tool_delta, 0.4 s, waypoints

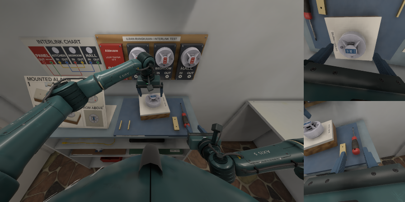R 203 440 255, 1 47 88, 100 -1 -1, 46. L -6 387 442, 9 99 12, -99 8 11, 110. Base. Head -1 45. Camera 1350, 0 71 71, 100 0 0

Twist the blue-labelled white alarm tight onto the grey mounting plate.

R500500500 L538523458521463500500 B500500500
